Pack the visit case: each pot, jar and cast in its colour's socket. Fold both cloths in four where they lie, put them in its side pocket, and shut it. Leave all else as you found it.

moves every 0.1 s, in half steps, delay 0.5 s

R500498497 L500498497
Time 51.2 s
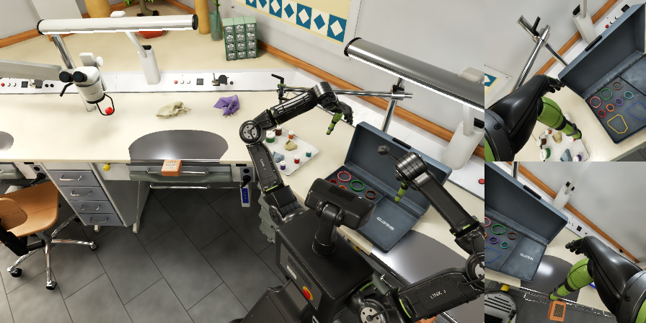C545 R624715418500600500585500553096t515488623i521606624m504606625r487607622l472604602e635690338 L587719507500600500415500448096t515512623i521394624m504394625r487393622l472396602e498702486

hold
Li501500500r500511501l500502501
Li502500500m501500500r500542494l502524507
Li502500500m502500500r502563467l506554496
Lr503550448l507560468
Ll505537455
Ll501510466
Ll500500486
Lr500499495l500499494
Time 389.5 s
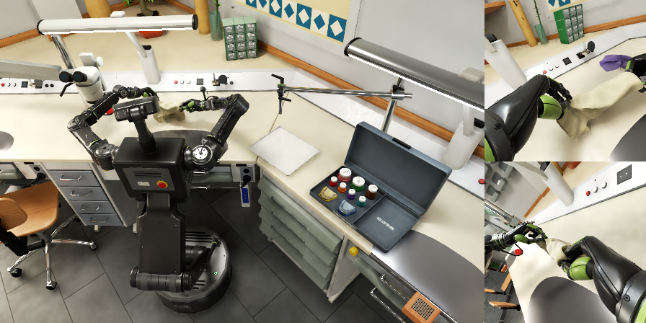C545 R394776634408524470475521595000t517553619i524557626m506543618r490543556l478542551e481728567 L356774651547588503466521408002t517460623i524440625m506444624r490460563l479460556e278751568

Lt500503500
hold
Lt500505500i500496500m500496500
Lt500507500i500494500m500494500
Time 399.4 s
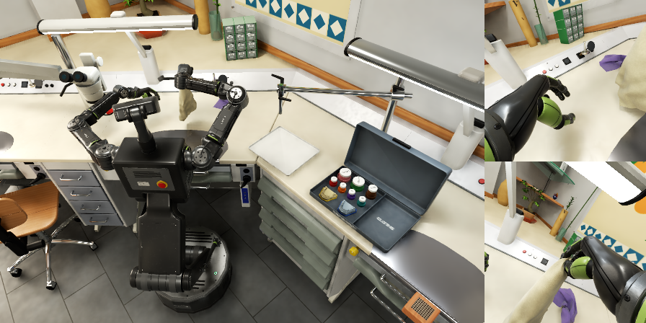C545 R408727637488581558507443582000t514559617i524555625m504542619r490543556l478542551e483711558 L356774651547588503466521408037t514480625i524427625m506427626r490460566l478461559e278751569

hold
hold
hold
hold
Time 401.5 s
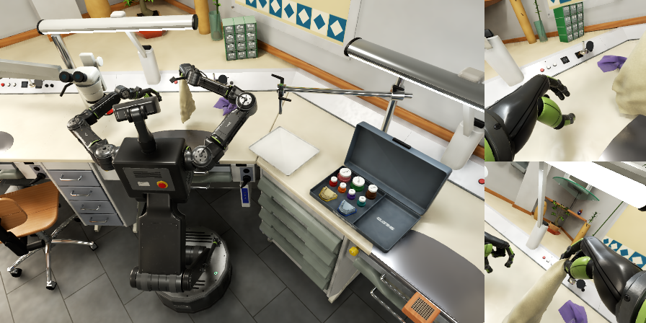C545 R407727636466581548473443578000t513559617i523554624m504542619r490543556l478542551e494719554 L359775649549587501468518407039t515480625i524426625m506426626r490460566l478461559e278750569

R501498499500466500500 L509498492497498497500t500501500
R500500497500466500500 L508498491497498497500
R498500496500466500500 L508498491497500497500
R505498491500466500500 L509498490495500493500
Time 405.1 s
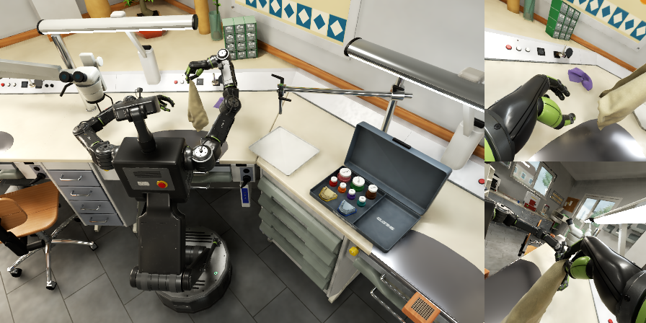C545 R417726624445580478419442493000t513559617i523551623m504542618r490543556l478542551e472734574 L383774636582550474470500405038t515480625i524427625m506427626r490460566l478461559e282761571

L541492505498508493500t500502500i501500500m500499500r500500501
L531494504500506494500t500498500i500502500m500501500r500500499
L520494502500504497500t501494499i499504499m500503499r500500497l501500498
Lt501486497i499507498m500506498
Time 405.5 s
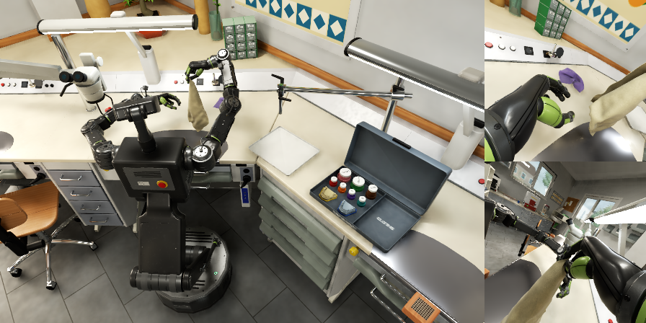C545 R417726624445580478419442493000t513559617i523551623m504542618r490543556l478542551e472734574 L392772637583545467463500407028t515474624i523431625m506431625r490460566l478461559e290763576

L503498497t500503501i500498501m500499501r500500501l500500501
Lt499508502
hold
Li500499500r500500501
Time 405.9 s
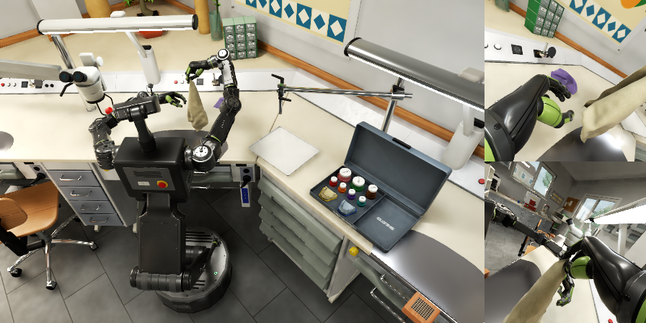C545 R417726624445580478419442493000t513559617i523551623m504542618r490543556l478542551e472734574 L399771638582542462458500409023t515471623i524434625m506433624r490460565l479461559e297765580

hold
hold
hold
L505498494500504500500
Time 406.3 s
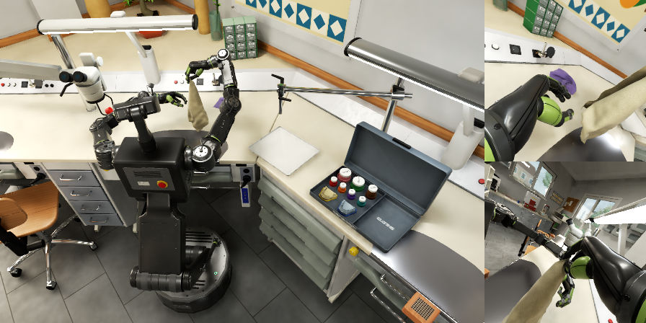C545 R417726624445580478419442493000t513559617i523551623m504542618r490543556l478542551e472734574 L400771638582542462458500409026t515473624i524433626m506432625r490460566l478461559e297765580

L515498489500508500500
L527500484500512500500
L536500481500516500500
L536502481500514500500
L533502481500512500500
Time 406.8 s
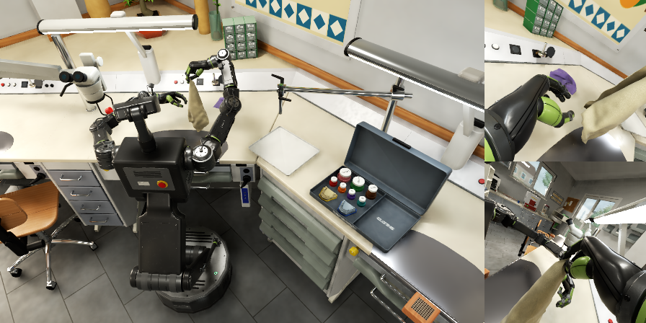C545 R417726624445580478419442493000t513559617i523551623m504542618r490543556l478542551e472734574 L400771638582542461457500410027t515474624i523433626m506432625r490460566l478461559e298765580

L529502486
L525502490
L517502493
L510500495
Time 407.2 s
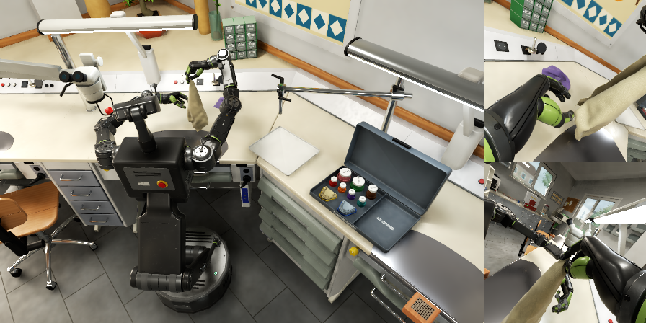C545 R417726624445580478419442493000t513559617i523551623m504542618r490543556l478542551e472734574 L406772634578542453448500414027t515474624i523433626m506432625r490460566l478461559e303767583

hold
L503498497
hold
hold
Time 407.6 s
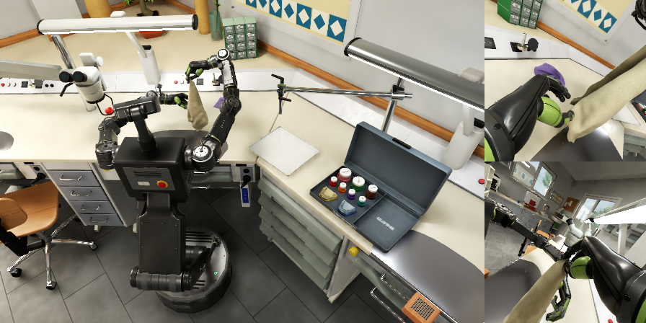C545 R417726624445580478419442493000t513559617i523551623m504542618r490543556l478542551e472734574 L412773632576542451446500416027t515474624i523433626m506432625r490460566l478461559e307767584

hold
hold
L497498497
hold
hold
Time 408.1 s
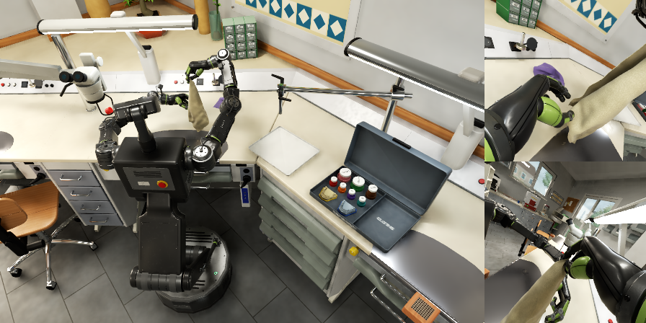C545 R417726624445580478419442493000t513559617i523551623m504542618r490543556l478542551e472734574 L412773632576542451446500416027t515474624i523433626m506432625r490460566l478461559e307767584

hold
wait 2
L499496499
Lt500497500i500503500m500503500
L501496499t501495499i500503499m500502499
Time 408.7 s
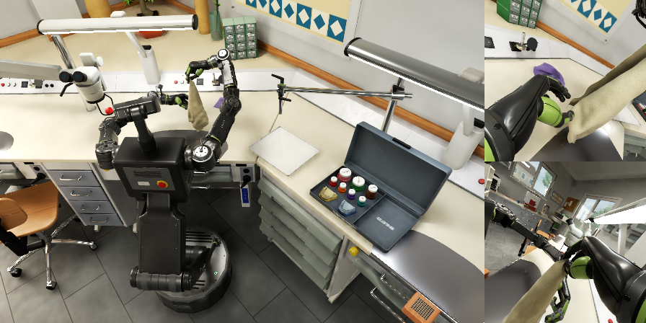C545 R417726624445580478419442493000t513559617i523551623m504542618r490543556l478542551e472734574 L412773632576542451446500416027t515474624i523433626m506432625r490460566l478461559e307767584

L503498500t500497500i500503500m500502500
L504498501t500495499i500502499m500502499e509494505
L506498503t501485496i499507498m500507498r500500498l501500498e509494505
L507498501t500499500i500501500m500501500r499500500l501500500
L508500500t501491497i500505499m500504499r500500499l500500499
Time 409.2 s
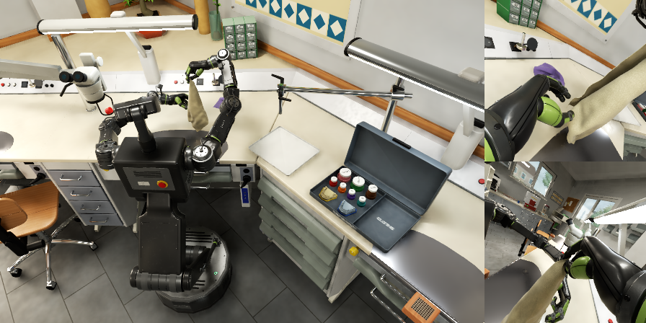C545 R417726624445580478419442493000t513559617i523551623m504542618r490543556l478542551e472734574 L412773632576542451446500416024t515473624i523434626m506433625r490460566l478461559e307767584

L508498500t499505502i501497501m500499501r500500501l500500501
L508500500t501493498i500503499m500504499r500500499l500500499
L510500501t499505502i500498501m500499501r500500501l500500501
L510500501t499506502
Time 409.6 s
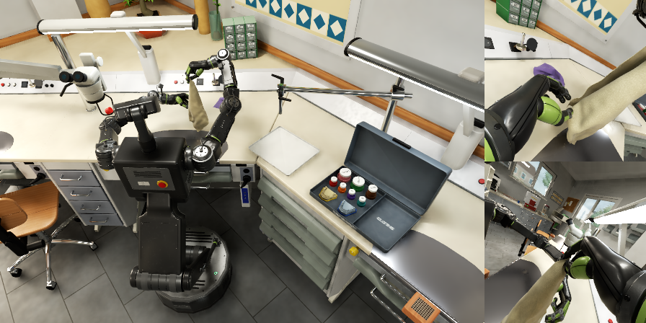C545 R417726624445580478419442493000t513559617i523551623m504542618r490543556l478542551e472734574 L413773633576542451446500416008t516462622i523440624m506438624r490460565l479461559e309766585

L507498498t499508502
hold
hold
hold
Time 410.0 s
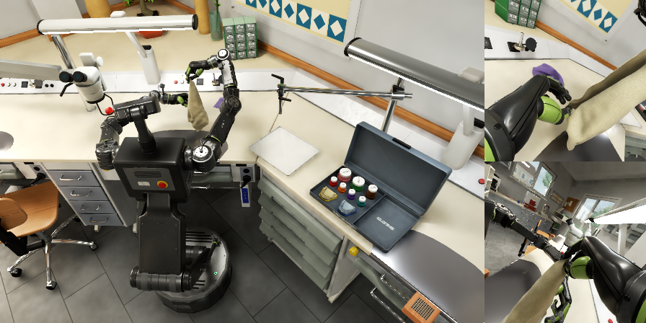C545 R417726624445580478419442493000t513559617i523551623m504542618r490543556l478542551e472734574 L415773634576542451446500416006t516461622i523440624m506440624r490460565l479461559e311767585

hold
hold
hold
hold
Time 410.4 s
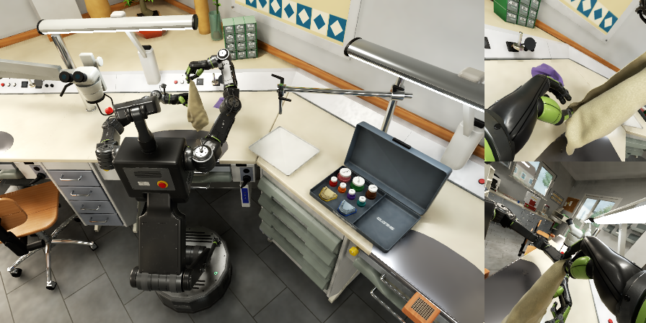C545 R417726624445580478419442493000t513559617i523551623m504542618r490543556l478542551e472734574 L416773634576542451446500416015t515468624i523439625m506438625r490460566l478461560e311767585

hold
L498498496t500498500
Lt501492498i500503499m500503499r500500499l501500499
L497498495t501496499i500501500m500501500r500500499l501500500
Lt501488496i499505498m500505498r500500498l500500498
L498498496t500501500i500499500m500499500r500500501l500500501
L500498494t501493498i500503499m500504499r500500499l500500499
L498498493t499504503i501500502m500501502r500500501l500500501
hold
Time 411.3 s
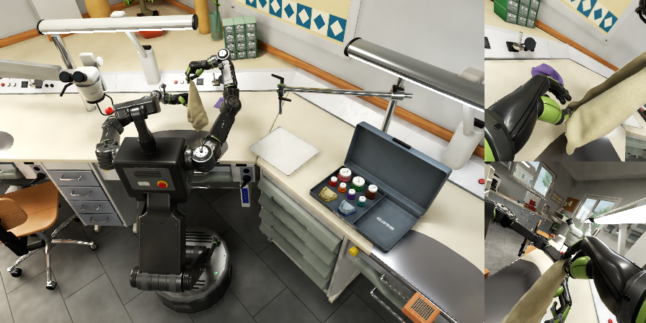C545 R417726624445580478419442493000t513559617i523551623m504542618r490543556l478542551e472734574 L416773633576542451446500416008t515463623i523440625m506440624r490460566l479461559e311767585

L498498496t499502502i500502501m500503501
L498498496t500497500i500505500m500505500
L498498496t500495500i500506500m500505500
Lt500496500i500506500m500505500
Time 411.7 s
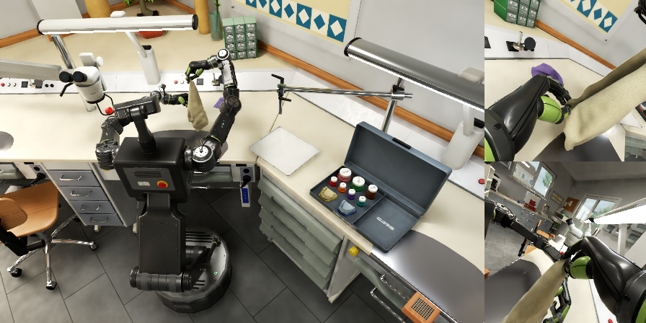C545 R417726624445580478419442493000t513559617i523551623m504542618r490543556l478542551e472734574 L416773633576542451446500416001t516459622i523442624m506443624r490460565l479461559e310767585

Lt500496500i500506499m500505500
Lt500494499i500506498m500506499
Lt500494500m500506499
Lt501484494i497508497m499508495r500500499l501500499
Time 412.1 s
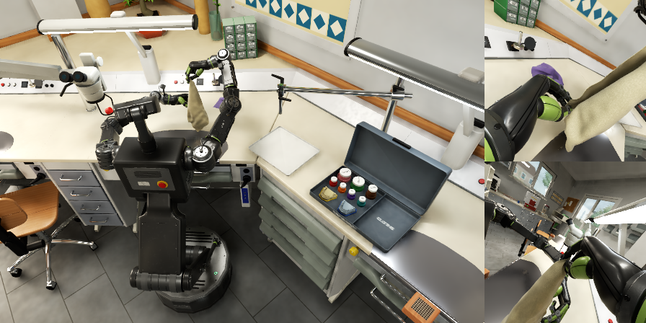C545 R417726624445580478419442493000t513559617i523551623m504542618r490543556l478542551e472734574 L416773632576542451446500416000t515459624i524446626m506447625r490460566l478461559e310767585

Lt503470486i494514494m498515491r500500497l501500497
Lt505459478i492520490m497521486
L500498497i495521489m498520488r500500497l501500497
Lt506460480r500500497
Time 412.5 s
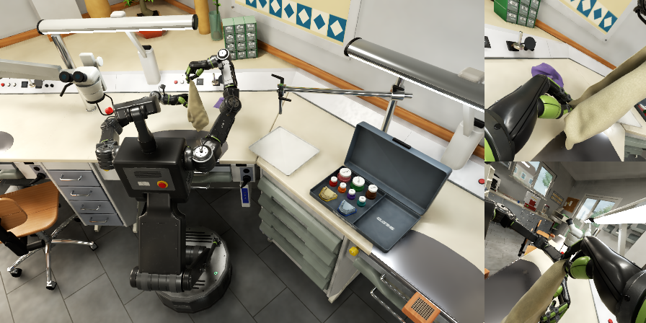C545 R417726624445580478419442493000t513559617i523551623m504542618r490543556l478542551e472734574 L416773632576542451446500416000t515460626i525450625m507449627r490460566l478461559e310767585

Li493520490l500500498
Lr500500497l500500498
Li492520490l500500498
Lr500499497l500499498
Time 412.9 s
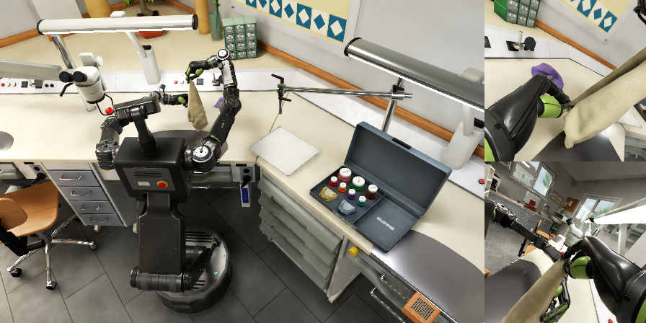C545 R417726624445580478419442493000t513559617i523551623m504542618r490543556l478542551e472734574 L416773632576542451446500416000t515457625i524450625m506451626r490460563l479461556e310767585

Ll500499498
hold
Lr500499499l500499499
Ll500499499
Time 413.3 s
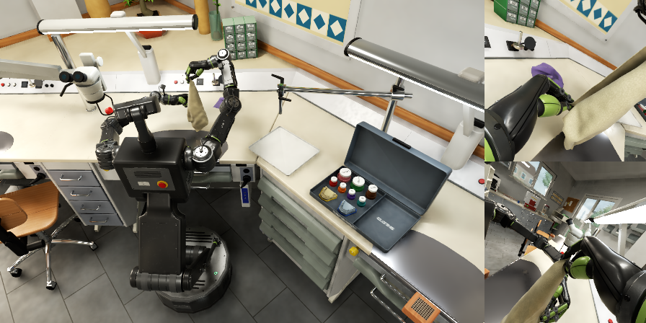C545 R417726624445580478419442493000t513559617i523551623m504542618r490543556l478542551e472734574 L416773632576542451446500416000t516455625i526450626m506453625r490460559l479460554e310767585

Lr500499499
Lr499499499
Lr499499499
R500498497 L496496499503500500500r500498499
R501496501500504500500 L486494501506496503500
R505492507501508501500 L473488506510492504500
R509490511503514503500 L461482511514488505500
R512490513503516503500 L454478513517486505500
R513494512504516504500 L452478511519486506500
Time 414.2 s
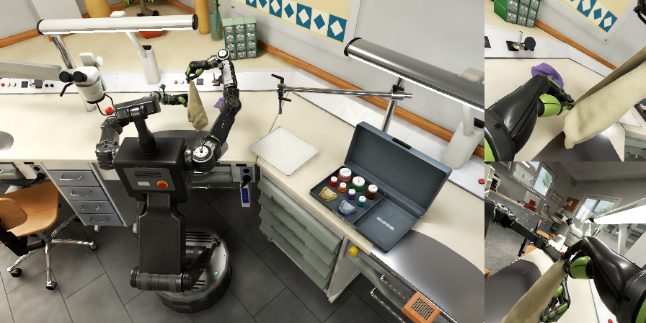C545 R417726624445580478419442493000t513559617i523551623m504542618r490543556l478542551e472734574 L416773632576542451446500416000t516455625i526450626m506453625r490458556l478458551e310767585

R512494513504516504500 L454476513517486508500e460470485
R514498515503518503500 L454474513517484508500e458462484
R511498515502518504500 L455470511519484506500e461466484
R509500516503518505500 L457470510520486507500e465474482
